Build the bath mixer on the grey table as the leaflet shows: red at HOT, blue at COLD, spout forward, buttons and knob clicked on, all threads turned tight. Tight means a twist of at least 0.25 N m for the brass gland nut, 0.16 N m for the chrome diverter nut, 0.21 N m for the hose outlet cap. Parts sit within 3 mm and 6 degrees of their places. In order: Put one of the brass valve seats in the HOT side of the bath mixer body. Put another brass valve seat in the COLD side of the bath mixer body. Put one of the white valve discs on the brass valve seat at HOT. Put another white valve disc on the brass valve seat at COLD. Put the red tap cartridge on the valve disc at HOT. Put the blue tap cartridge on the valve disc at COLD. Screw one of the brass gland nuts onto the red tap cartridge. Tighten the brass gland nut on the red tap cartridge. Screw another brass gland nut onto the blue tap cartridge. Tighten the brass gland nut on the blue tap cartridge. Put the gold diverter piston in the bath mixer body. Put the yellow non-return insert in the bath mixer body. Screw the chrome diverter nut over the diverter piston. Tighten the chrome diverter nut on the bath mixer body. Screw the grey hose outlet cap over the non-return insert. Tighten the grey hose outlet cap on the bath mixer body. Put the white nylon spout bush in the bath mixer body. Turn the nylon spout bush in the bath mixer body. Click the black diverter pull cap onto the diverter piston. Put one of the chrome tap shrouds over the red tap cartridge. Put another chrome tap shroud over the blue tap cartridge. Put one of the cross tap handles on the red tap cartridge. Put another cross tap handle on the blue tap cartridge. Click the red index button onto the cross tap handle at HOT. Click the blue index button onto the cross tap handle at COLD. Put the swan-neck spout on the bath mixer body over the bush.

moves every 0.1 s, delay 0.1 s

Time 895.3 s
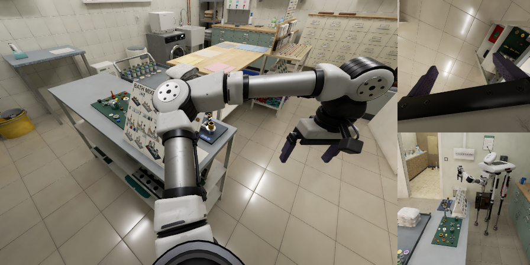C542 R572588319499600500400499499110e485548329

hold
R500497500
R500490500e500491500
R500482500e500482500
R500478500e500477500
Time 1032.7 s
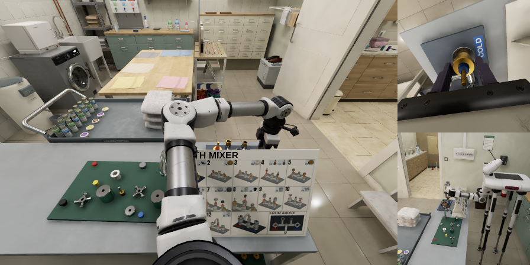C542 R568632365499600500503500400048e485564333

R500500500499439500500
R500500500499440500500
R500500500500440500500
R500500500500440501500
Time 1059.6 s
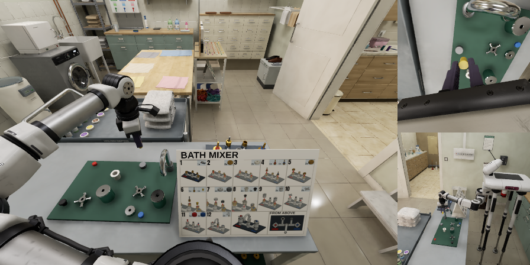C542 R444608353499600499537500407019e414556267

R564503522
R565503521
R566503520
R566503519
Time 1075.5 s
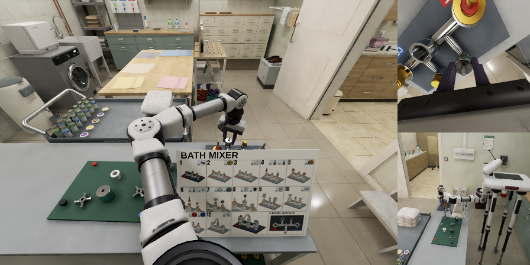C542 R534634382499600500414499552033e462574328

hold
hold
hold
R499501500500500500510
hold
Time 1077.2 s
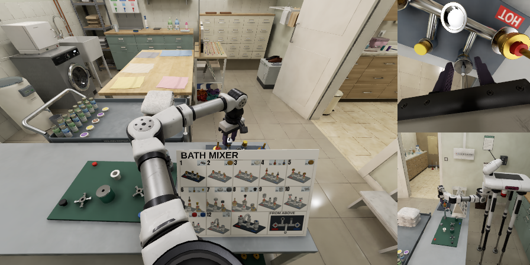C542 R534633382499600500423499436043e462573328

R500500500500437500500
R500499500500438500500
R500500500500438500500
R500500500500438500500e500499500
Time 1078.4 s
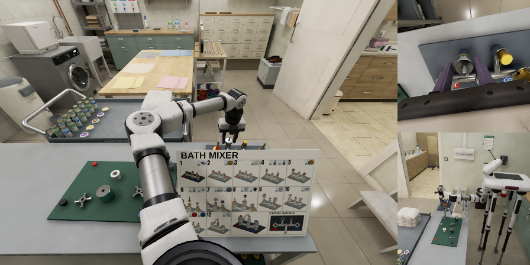C542 R534634382500600500598500518043e463568327

R500500500500438501500e502496500
R500500500500438500500
R500500500500437500500
R500499500500437500500
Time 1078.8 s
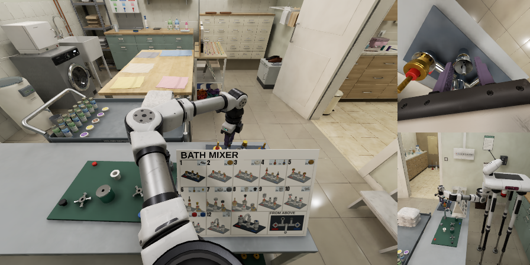C542 R534633382499600500550500587043e463566327

R500500500500443500500
R500501500500453500500
R500500500500468500500
R500499500500484500500
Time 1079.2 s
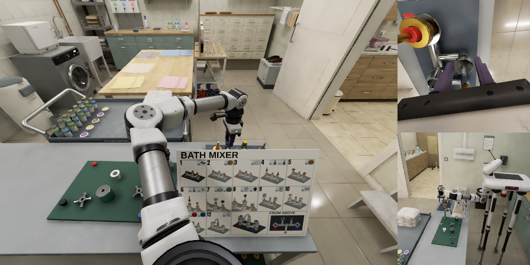C542 R534633382499600500478500598043e464562327

hold
hold
R500501500499500500485
hold
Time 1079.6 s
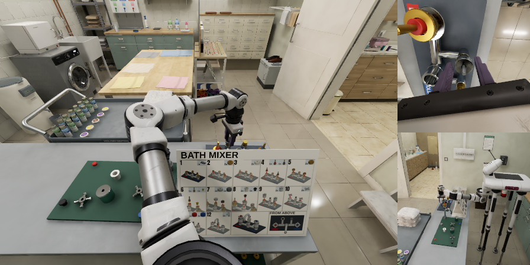C542 R534633382499600500470500595043e464562327

hold
hold
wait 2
R500500500500503500493
R500500500501515500504
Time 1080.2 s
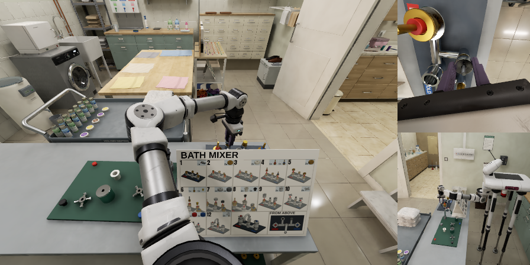C542 R534633382499600499470500595033e464562327

R499500500501530500500
R499500500500545500500
R499500500500556500500
R499500500500561500500
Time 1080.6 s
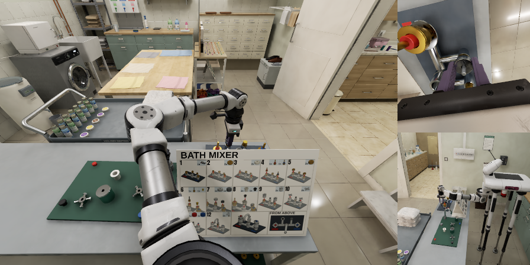C542 R534633382499600500507501600033e464563327

R499500500500563500500
R499500500500563500500
R499500500500563500500
R500500500500562500500
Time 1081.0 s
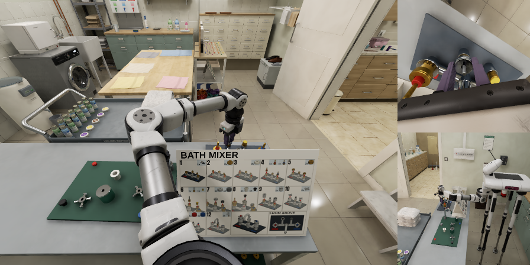C542 R534633381499600500581501559033e463566327

R500500500500562500500
R500500500500563500500
R499500500500563500500
R500500500500563500500
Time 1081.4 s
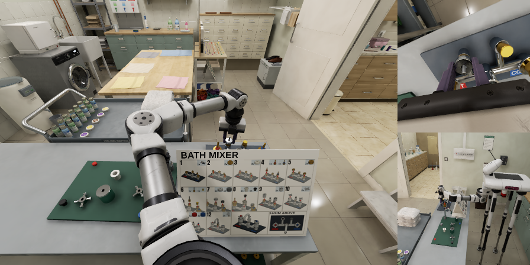C542 R534633381499600500597501476033e463568327

R500500500500563500500
R500500500500563500500
R500500500500563500500
R500500500500563500500
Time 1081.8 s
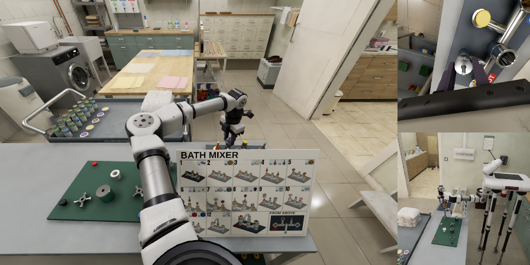C542 R534633381499600500543501410033e462570327

R500500500500563500500
R500500500500563500500
R500500500500562500500
R500500500500562500500
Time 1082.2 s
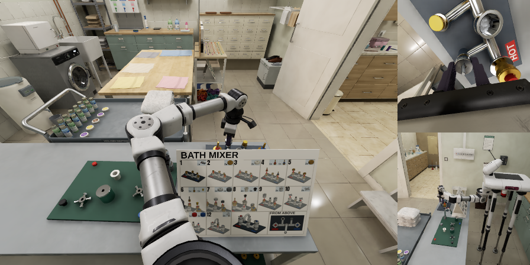C542 R534633382499600500458500409033e462572327

R500500500500563500500
R500500500500563500500
R500500500500563500500
R500500500500563500500
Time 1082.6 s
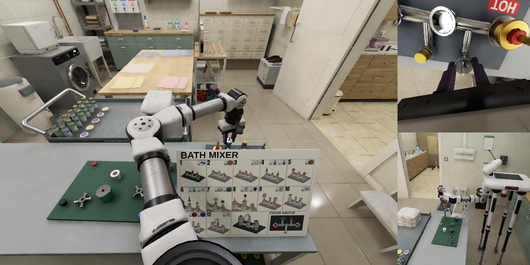C542 R534634382499600500403499474033e462573328

R499500499500561500500
R499500499500553500500
R499500500500542500500
R499500500500524500500
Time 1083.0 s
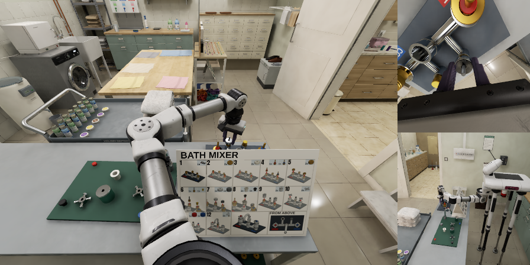C542 R534634382499600500416500554033e462574328

R499500500500509500500
hold
hold
R499500500500500500510
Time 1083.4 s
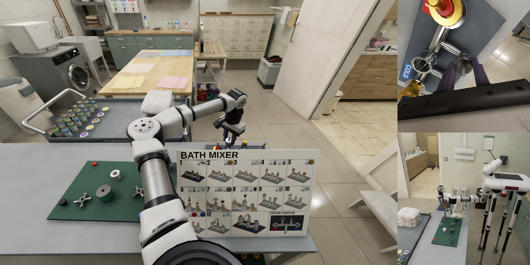C542 R534634382499600500429500571033e462574328

hold
hold
hold
R500500500500497500500
R501500500500485500500
